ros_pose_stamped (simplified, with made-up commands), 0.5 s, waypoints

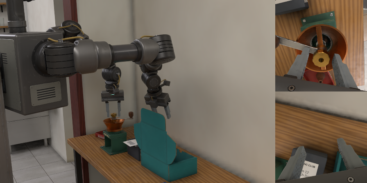R 668 -134 199, 41 9 -91, 20 -98 0, 60. L 557 96 187, 0 0 -100, -77 64 0, 44. Base. Camera -558 -1293 664, 67 72 -20, 73 -68 -4
right_pose: {position: {x: 0.6681, y: -0.1344, z: 0.1988}, orientation: {x: -0.971, y: -0.100, z: -0.216, w: 0.023}}
right_gripper: {position: 0.0603}
left_pose: {position: {x: 0.5567, y: 0.0961, z: 0.1869}, orientation: {x: 0.424, y: -0.906, z: 0.000, w: 0.001}}
left_gripper: {position: 0.0437}
base: {forward: 0.0000, left: 0.0000, turn_left: 0.000}

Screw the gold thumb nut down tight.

right_pose: {position: {x: 0.6681, y: -0.1344, z: 0.1989}, orientation: {x: -0.971, y: -0.100, z: -0.216, w: 0.023}}
left_pose: {position: {x: 0.5491, y: 0.0993, z: 0.2352}, orientation: {x: 0.423, y: -0.906, z: 0.000, w: 0.001}}
left_gripper: {position: 0.0597}
base: {forward: -0.0001, left: 0.0000, turn_left: 0.000}
